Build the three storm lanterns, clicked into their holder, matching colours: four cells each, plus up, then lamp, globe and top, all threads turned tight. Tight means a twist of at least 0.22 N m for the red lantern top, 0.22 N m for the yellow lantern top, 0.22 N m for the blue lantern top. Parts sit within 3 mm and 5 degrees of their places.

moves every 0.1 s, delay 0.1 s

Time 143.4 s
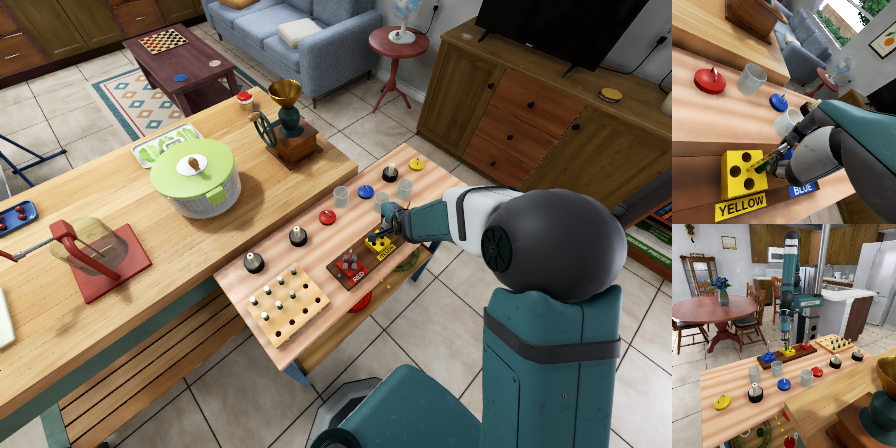C556 R528677363497600504495496600002t516535624i517559625m507545562e539554282 E550557

R500505500
hold
hold
R501500499
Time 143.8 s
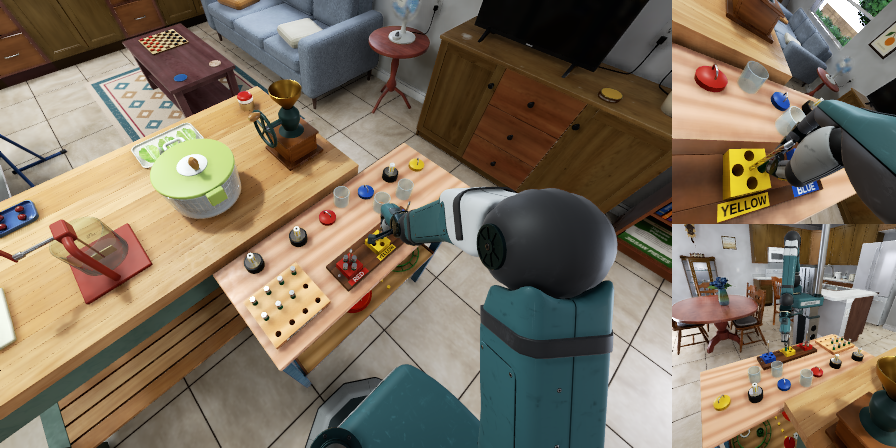C556 R528679363497600504495496600002t516535624i517559625m507545562e539555283 E550557

hold
R500500500
R500501500
R500503500
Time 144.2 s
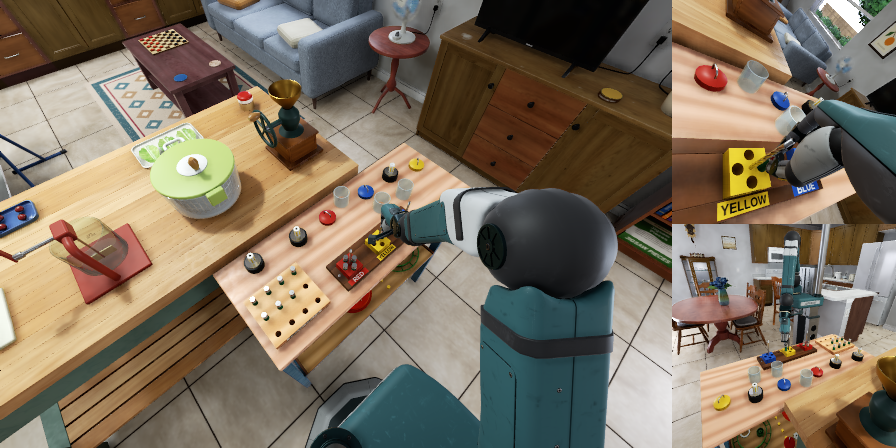C556 R528679363497600504495496600002t516535624i517559625m507545562e539555283 E550557

hold
R500501500
hold
hold
